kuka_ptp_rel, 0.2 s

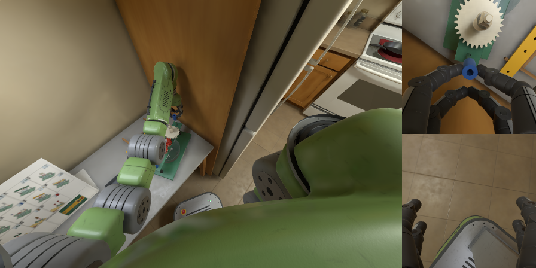R joints 0 -13 -13 19 133 26 83, -171 -260 566, -40 -25 -88, -64 76 8, 126, tips 18 -74 147, 18 74 147, -18 74 147, -18 -74 147. L joints -26 35 34 40 124 141 39, 590 -48 1066, 0 2 -100, 39 92 2, 13, tips 18 15 146, 18 -14 146, -18 -7 146, -18 4 146. Torso joints 831. Base. Head -20 60. Camera 95 -24 1660, 47 -17 -87, -34 -94 0

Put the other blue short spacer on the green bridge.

L: PTP_REL {A1 -0.02, A2 -0.45, A3 0.10, A4 0.32, A5 0.07, A6 -0.11, A7 0.10}
L: GRIP(0.0)
